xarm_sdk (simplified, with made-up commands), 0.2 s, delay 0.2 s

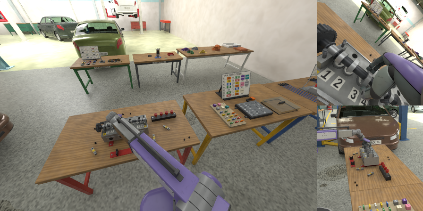R 709 358 154, 0 -2 -100, 100 3 0, 46, tips 16 11 121, 24 73 123, 6 70 123, -8 29 68, -18 30 60. Base. Camera 38 152 905, 72 -18 -67, -25 -97 0
arm.set_servo_cartesian([708.6, 358.1, 153.5, 179.8, 0.9, 91.8])
arm.set_gripper_position(417)
arm.move_thumb(16.0, 10.8, 121.4)
arm.move_index(24.2, 73.1, 123.0)
arm.move_middle(5.7, 69.9, 122.9)
arm.move_ring(-7.8, 28.6, 68.2)
arm.move_little(-17.7, 29.9, 60.5)
base.move(0.0, 0.0, 0.0)

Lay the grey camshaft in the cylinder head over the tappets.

arm.set_servo_cartesian([708.2, 380.7, 206.5, 181.2, 0.5, 91.9])
arm.set_gripper_position(654)
arm.move_thumb(14.9, 0.8, 121.7)
arm.move_index(23.3, 89.9, 122.8)
arm.move_middle(5.9, 90.1, 123.0)
arm.move_ring(-8.2, 30.4, 76.0)
arm.move_little(-17.8, 32.0, 66.5)
base.move(0.1, 0.1, 0.0)
